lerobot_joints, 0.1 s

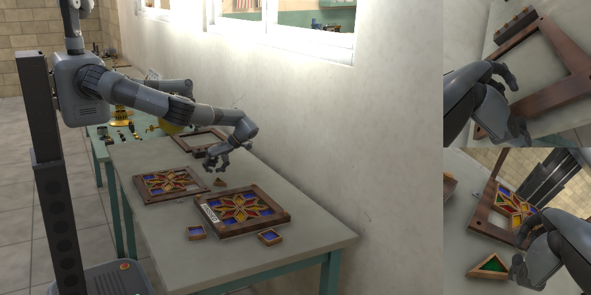R joints 55 53 -68 73 115 -106 -131, 471 -282 868, -18 7 -98, -92 33 20, 3, tips 17 33 107, 25 60 109, 6 44 75, -13 40 67. L joints 43 42 -30 55 92 -77 -80, 628 294 848, 1 -2 -100, -14 99 -2, 28, tips 17 -16 108, 27 -77 109, 6 -44 75, -13 -40 67. Torso joints 710. Base. Camera -137 -1606 1547, 41 84 -37, 90 -44 -2
{"right_j1.pos": 55.0, "right_j2.pos": 53.5, "right_j3.pos": -67.8, "right_j4.pos": 73.2, "right_j5.pos": 114.8, "right_j6.pos": -105.5, "right_j7.pos": -130.9, "right_grip.pos": 3, "right_thumb_x.pos": 17.2, "right_thumb_y.pos": 32.5, "right_thumb_z.pos": 107.0, "right_index_x.pos": 25.2, "right_index_y.pos": 60.3, "right_index_z.pos": 109.1, "right_middle_x.pos": 5.6, "right_middle_y.pos": 43.8, "right_middle_z.pos": 74.8, "right_ring_x.pos": -13.1, "right_ring_y.pos": 40.2, "right_ring_z.pos": 66.8, "left_j1.pos": 42.5, "left_j2.pos": 41.5, "left_j3.pos": -30.1, "left_j4.pos": 55.5, "left_j5.pos": 91.8, "left_j6.pos": -77.3, "left_j7.pos": -80.3, "left_grip.pos": 29, "left_thumb_x.pos": 16.9, "left_thumb_y.pos": -16.0, "left_thumb_z.pos": 107.9, "left_index_x.pos": 26.7, "left_index_y.pos": -76.7, "left_index_z.pos": 108.7, "left_middle_x.pos": 5.6, "left_middle_y.pos": -43.7, "left_middle_z.pos": 74.6, "left_ring_x.pos": -13.1, "left_ring_y.pos": -40.2, "left_ring_z.pos": 66.7, "t1.pos": 710.1, "forward.pos": 0.0, "left.pos": 0.0, "turn_left.pos": 0.0}

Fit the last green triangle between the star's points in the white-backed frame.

{"right_j1.pos": 57.5, "right_j2.pos": 46.9, "right_j3.pos": -70.0, "right_j4.pos": 63.2, "right_j5.pos": 109.0, "right_j6.pos": -110.7, "right_j7.pos": -141.2, "right_grip.pos": 3, "right_thumb_x.pos": 17.2, "right_thumb_y.pos": 33.1, "right_thumb_z.pos": 107.1, "right_index_x.pos": 25.3, "right_index_y.pos": 60.2, "right_index_z.pos": 109.1, "right_middle_x.pos": 5.6, "right_middle_y.pos": 43.9, "right_middle_z.pos": 75.0, "right_ring_x.pos": -13.2, "right_ring_y.pos": 40.6, "right_ring_z.pos": 66.1, "left_j1.pos": 42.5, "left_j2.pos": 41.6, "left_j3.pos": -30.0, "left_j4.pos": 55.6, "left_j5.pos": 91.8, "left_j6.pos": -77.3, "left_j7.pos": -80.2, "left_grip.pos": 29, "left_thumb_x.pos": 17.0, "left_thumb_y.pos": -15.8, "left_thumb_z.pos": 108.0, "left_index_x.pos": 26.3, "left_index_y.pos": -76.5, "left_index_z.pos": 108.7, "left_middle_x.pos": 5.6, "left_middle_y.pos": -43.7, "left_middle_z.pos": 74.7, "left_ring_x.pos": -13.3, "left_ring_y.pos": -40.1, "left_ring_z.pos": 66.2, "t1.pos": 710.0, "forward.pos": 0.0, "left.pos": 0.0, "turn_left.pos": 0.0}
